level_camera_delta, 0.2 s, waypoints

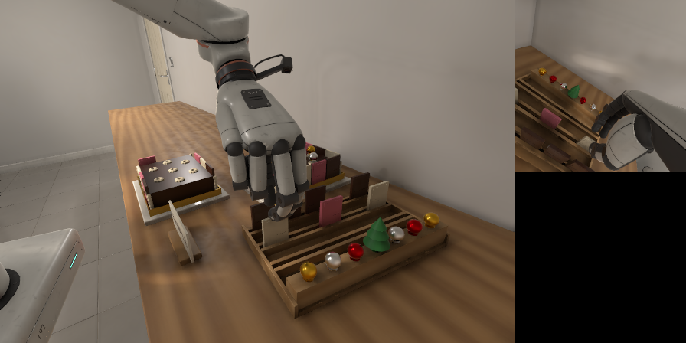R 16 216 358, 0 100 0, 40 0 -92, 19, tips 21 46 177, 34 86 178, 9 86 178, -14 57 94, -30 55 84. Camera 1121, -3 41 91, 100 6 0

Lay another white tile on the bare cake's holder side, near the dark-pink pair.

R500509499500500500497t500503500i500497500m500498500r500500500l500500500
